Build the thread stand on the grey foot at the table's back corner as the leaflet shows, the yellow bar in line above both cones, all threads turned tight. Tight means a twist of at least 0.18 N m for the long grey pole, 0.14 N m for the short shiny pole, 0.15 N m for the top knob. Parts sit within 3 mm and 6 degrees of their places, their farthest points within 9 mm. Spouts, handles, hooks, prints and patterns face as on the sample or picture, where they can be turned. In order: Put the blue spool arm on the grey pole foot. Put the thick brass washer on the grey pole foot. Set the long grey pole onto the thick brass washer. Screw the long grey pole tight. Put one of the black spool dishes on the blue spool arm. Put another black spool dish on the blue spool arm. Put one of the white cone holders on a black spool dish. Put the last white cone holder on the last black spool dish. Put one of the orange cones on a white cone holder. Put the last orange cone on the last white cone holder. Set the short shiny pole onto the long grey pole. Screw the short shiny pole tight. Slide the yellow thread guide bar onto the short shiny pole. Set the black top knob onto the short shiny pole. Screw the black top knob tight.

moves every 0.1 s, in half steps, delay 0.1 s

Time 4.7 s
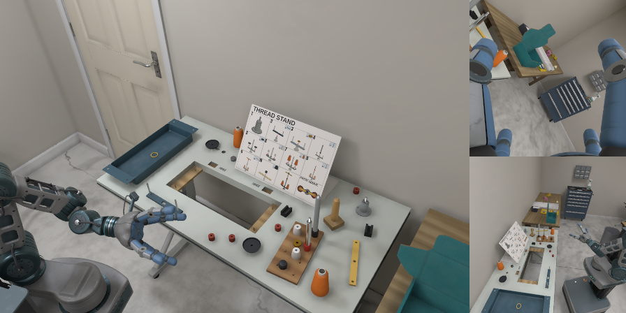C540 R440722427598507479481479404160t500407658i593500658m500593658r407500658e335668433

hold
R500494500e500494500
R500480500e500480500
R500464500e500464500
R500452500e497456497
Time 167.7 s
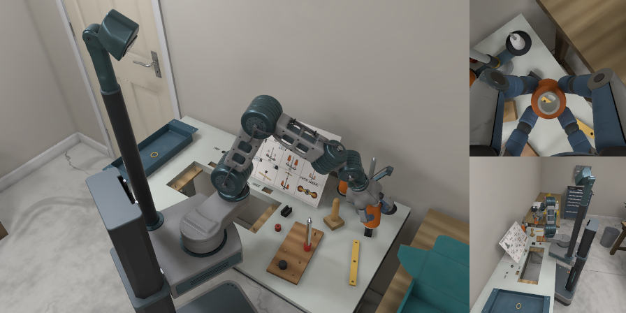C540 R601749475543588518462536415041t500470656i531500656m500531657r470500657e512660479

R578474586497488497500
R572484583497490495500e548528526
R560494574497492495500e541530529
R543504558
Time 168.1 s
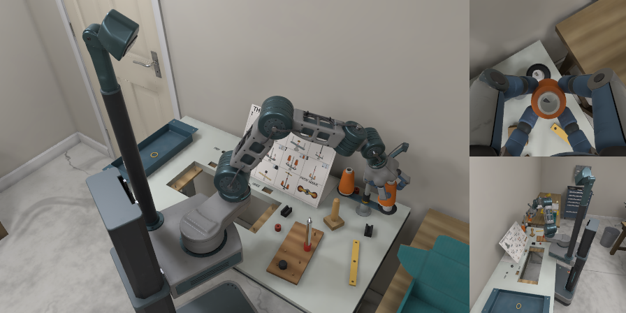C540 R617744493543588519469534411041t500470656i531500656m500531657r470500657e522666484

R526514534498496498500
R512516513
hold
hold
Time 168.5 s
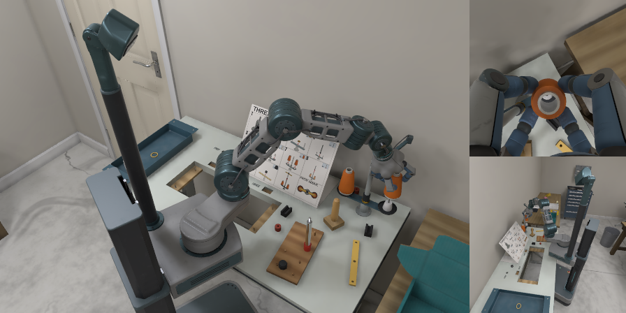C540 R622747500543588519472533410041t500470656i531500656m500531656r470500657e526668486

hold
hold
R500502500499500504500
R500508500497500505500
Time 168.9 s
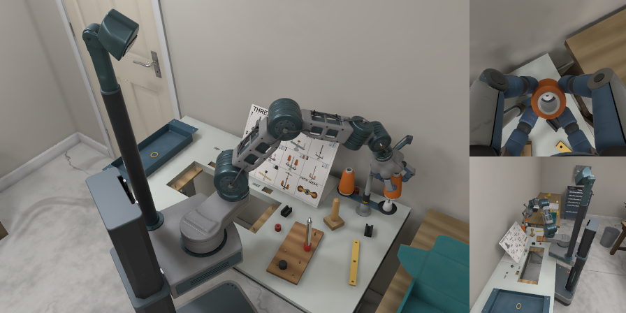C540 R622747500543588519472533410041t500470656i531500656m500531656r470500657e526668486

R500516500497500505500
R500522502497500503500
R498534502
R500544500500500502500
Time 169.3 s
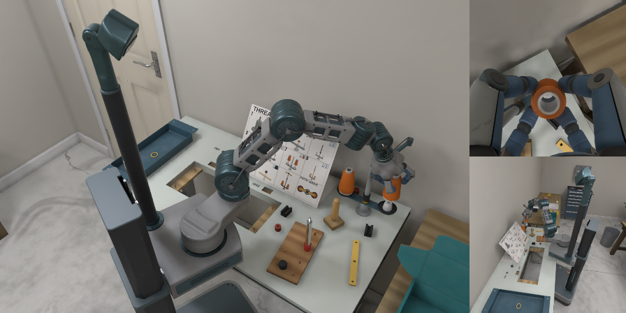C540 R622751500540590517471530409041t500470656i531500656m500530656r470500657e528670487

R500548500
R500550500t500513495m500479491r523500489
R498544500
R498536500
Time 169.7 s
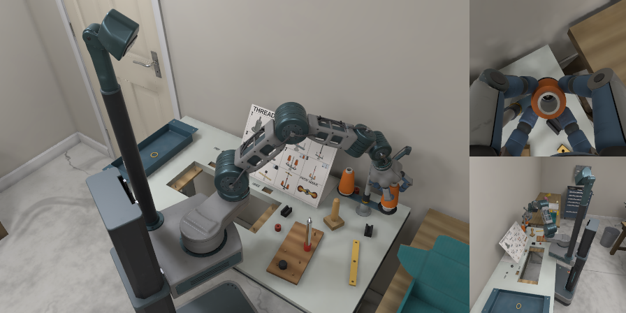C540 R622760500539590517471530409041t500470656i531500656m500530656r470500657e530673487

R500518498
R500506500
hold
hold
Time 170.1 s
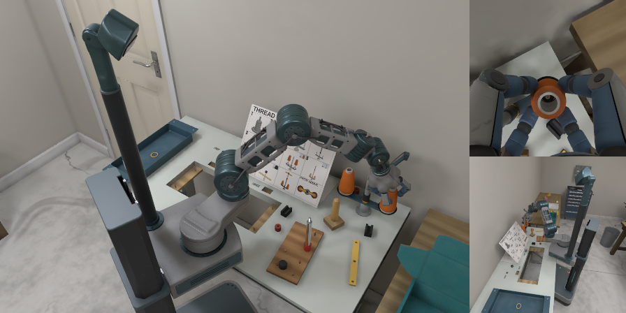C540 R622765500539590517471530409041t500470657i531500657m500531657r470500657e532674487

hold
Rt500507498i489500496m500489496r512500495
R500500500t500499500i500500501m500501500r499500500
R498498500t500498500i502500500m500502500r498500500
R498494498t500496500i504500500m500504500r496500500
R491478496t500492500i508500500m500508500r491500500
R481458492t500492500i508500500
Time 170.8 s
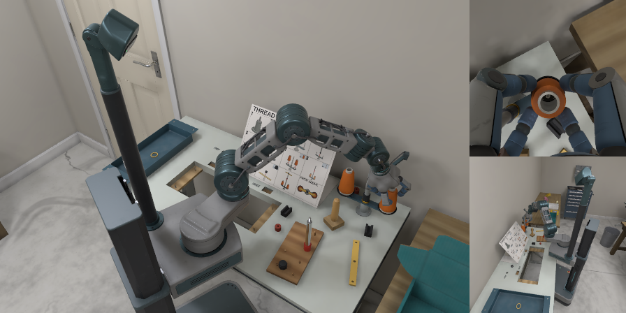C540 R621763499539590517471530409051t500465657i536500657m500535657r465500657e530673487

R472438488i504500500
R466426485i501500500
R465434474498498500500
R463448462497494497500
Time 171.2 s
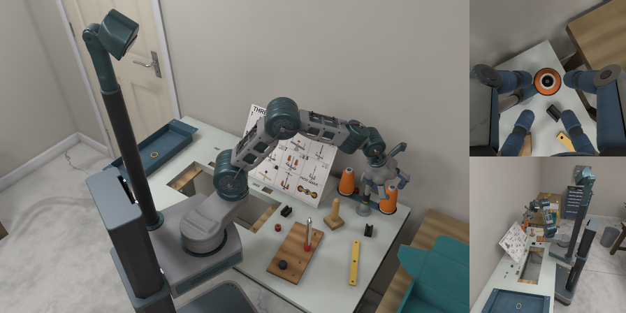C540 R615751497540590517471530409061t500459657i540500657m500540657r460500657e524667486

R454466439496490491500
R441478420493488486500
R427488421487482485500
R415498437482476490500
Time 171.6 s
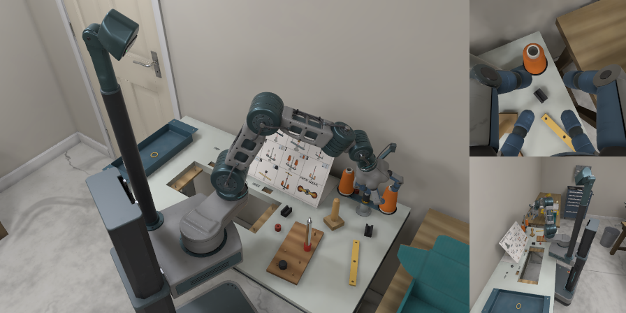C540 R602744481547587516483526405062t500459657i540500657m500540657r459500657e507659483

R407502464477472501500
R401502483475470513500
R401500493477472522500
R404498498480474528500
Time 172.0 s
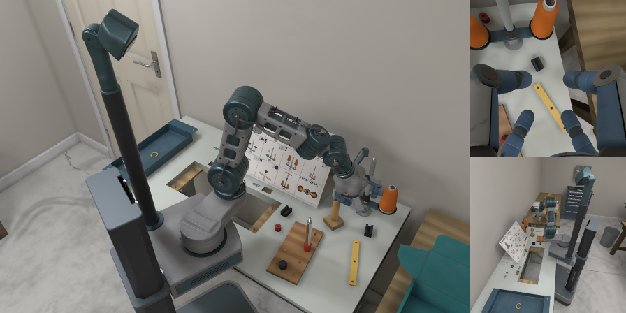C540 R582744476539591510502510401062t500459657i540500657m500540657r459500657e493655486

R409496495483478531500
R408496493485482534500
R405496484489486534500
R406498480491488533500
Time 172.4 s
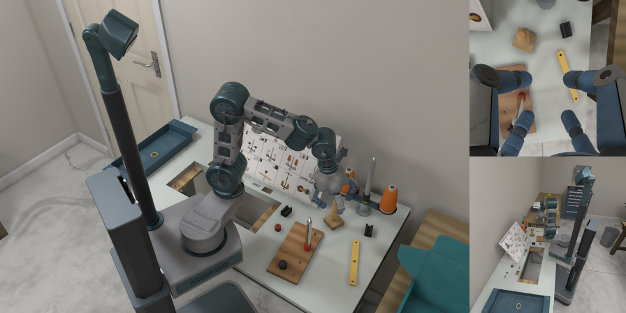C540 R561743474517598504515502401062t500459657i540500657m500540657r459500657e485654490

R416500474492490529500
R430506475493490523500
R457516483495494515500
R480522490
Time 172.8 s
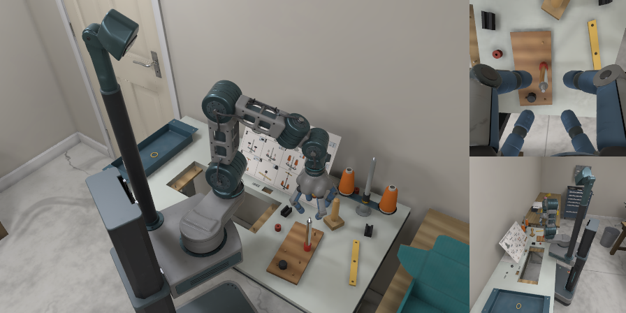C540 R546745469502600501522500402062t500459657i540500657m500540657r459500657e482653491

R493516494499498504500
hold
hold
hold
R502524502t500505500i495500500m500495500r506500500
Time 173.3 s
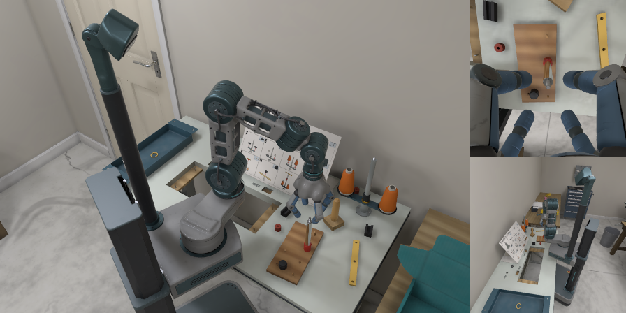C540 R545747468500600500523500403062t500459657i540500657m500540657r459500657e483653491

R502552502t500511500i489500500m500489500r511500500
R502572500t500505501i496500500m500496501r504500500
R502582500t500507498i487500496m500488497r513500496
R500582500t500503500i496500500m500497500r504500500e546516487
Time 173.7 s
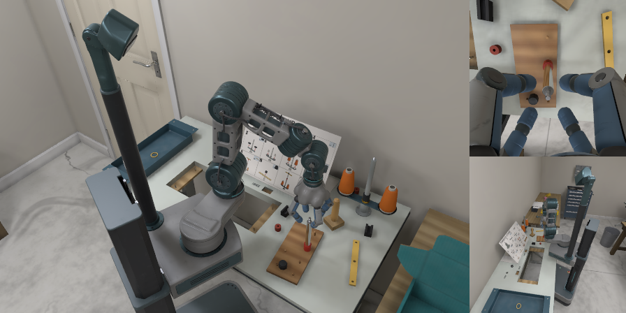C540 R546758468500600500523500403047t500467657i533500657m500533657r467500657e490654488

R500576500t500510496i485500494m500485494r516500494
R500562502t500501502i501500502m500501502r499500502
R500548500t500507498i489500496m500488496r512500496
R500526500t500496502i506500503m500505503r495500503
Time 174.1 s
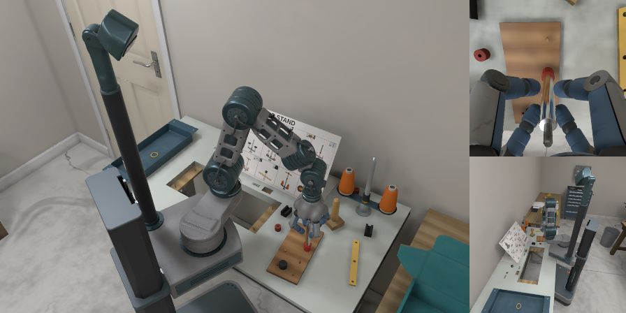C540 R546774469500600500523500403032t500473656i524500655m500525655r476500655e498657485

R500508500t500497501m500505502r494500502
R500500500i508500503m500508503
hold
hold
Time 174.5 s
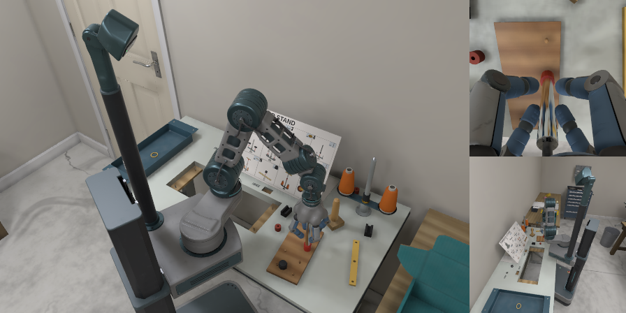C540 R546776468500600500523500403038t500471657i528500657m500528657r472500657e499658485

Rt500511500i489500500m500489500r511500500
hold
Rt500512500i488500500m500488500r512500500
Rt500506500i494500500m500494500r505500500
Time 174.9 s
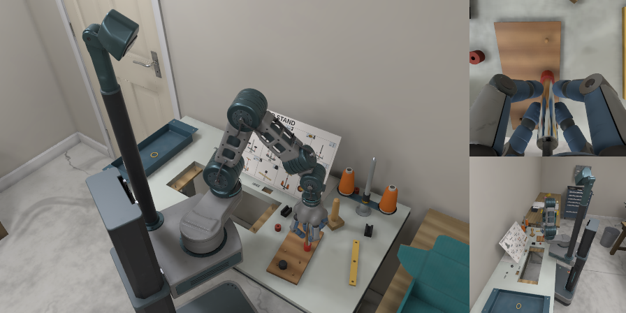C540 R546776469500600500523500403021t500480657i520500657m500520658r480500657e499658485

Rt500508496i488500494m500488494r512500494
Rt500517489i475500484m500474483r526500483
Rt500525483i464500472m500463471r537500472
hold
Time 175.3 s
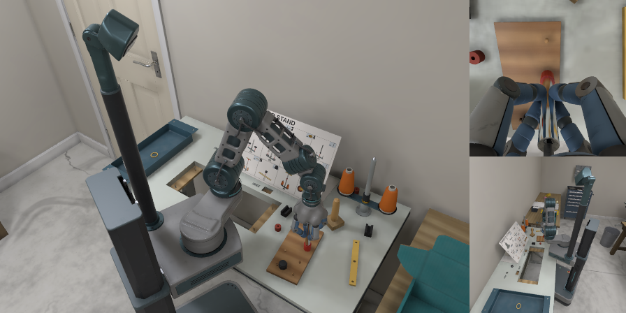C540 R546776469500600500523500403011t500485656i515500656m500515656r485500656e499658485

Rt500523485i466500474m500464473
hold
R500488500
R500466500
R500446498500494500500
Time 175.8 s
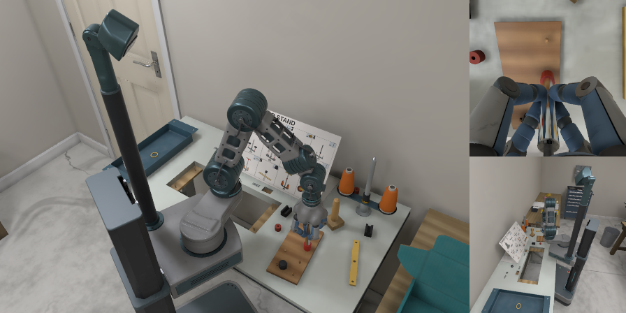C540 R546774469500600500523500403011t500485656i515500656m500515656r485500656e497657486

R503432497500480500500
R508428491500460500500t500524484i464500472m500463471r537500471
R512430482500438502500t500526482i461500469m500460467r540500468
R516436475500422502500
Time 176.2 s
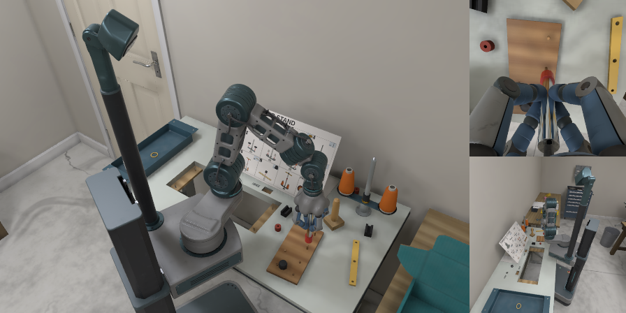C540 R547760467501600500543500410011t500485656i515500656m500515656r485500656e490654488

R518444473500414500500r540500467
R518450473500410500500
R516452475500408500500
R514454474500408500500
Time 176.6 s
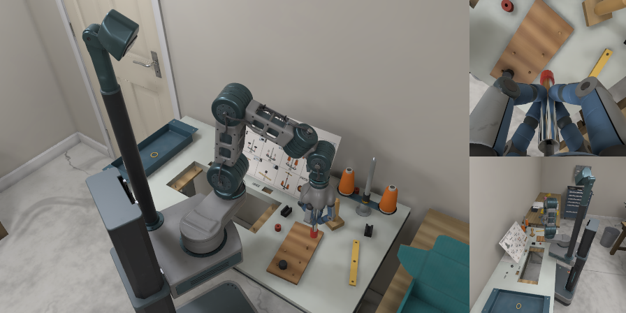C540 R550749462500600500584500445011t500485656i515500656m500515656r485500656e489654487

R513454476500408500500
R513452476500408500500
R515452477500408500500
R513452476498410502500
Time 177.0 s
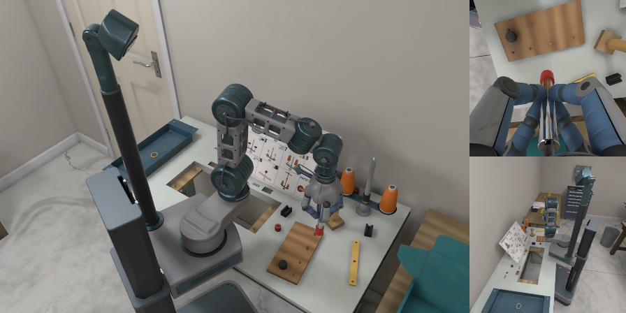C540 R553738457500600501598500518011t500485656i515500656m500515656r485500656e490654485

R513452478498410502500
R515450479500408500500
R515450477500410500500e516500493
R516448475500410500500
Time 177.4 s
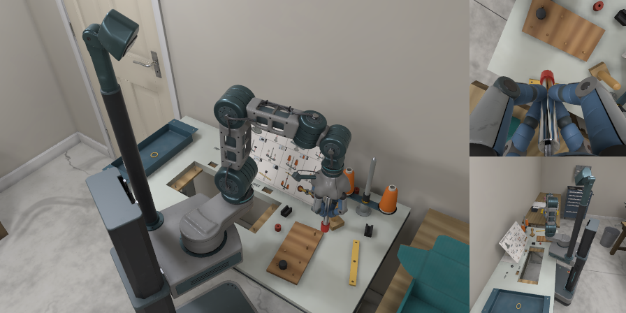C540 R556727452500600500567500575011t500485656i515500656m500515656r485500656e492653483

R515446479500410500500
R518446475500412500500
R520446472500414500500
R520446474500416500500
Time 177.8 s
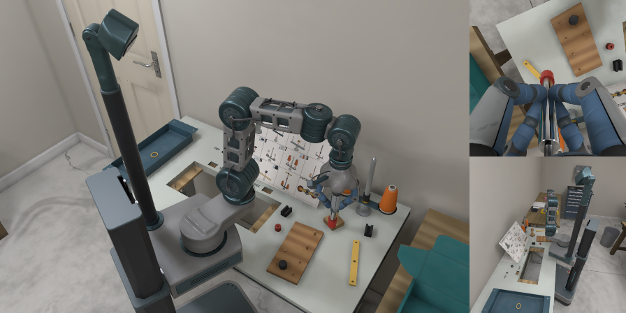C540 R560716447500600500508500600011t500485656i515500656m500515656r485500656e496654479

R521448476500420500500
R519460479500432500500
R513478486500450500500
R505490495500468500500
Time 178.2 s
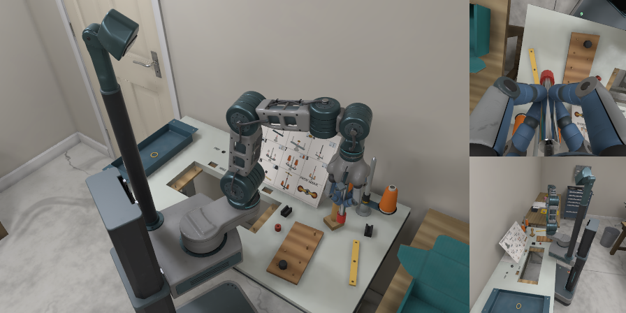C540 R564706442500600500456500590011t500485656i515500656m500515656r485500656e501654474

hold
hold
hold
hold
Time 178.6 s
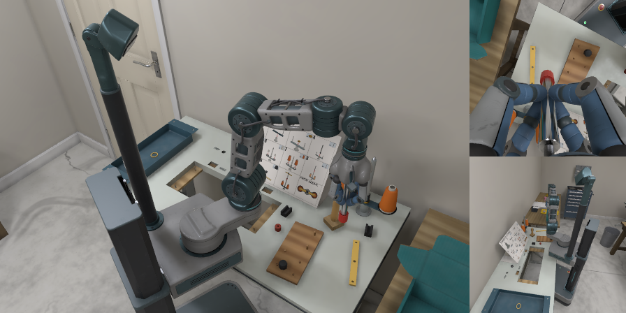C540 R564706441500600500447500585011t500485656i515500656m500515656r485500656e501654473

B500500501
B503500509
B508500524
B514501541
R503500505 B518501554
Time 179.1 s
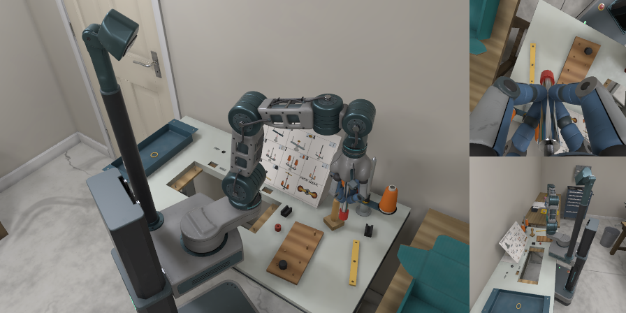C540 R565706446500600500445500583011t500485656i515500656m500515656r485500656e501654476

B521501562
R500498502 B522501565
Rt500525483i461500468m499460466 B522501565
B521501560
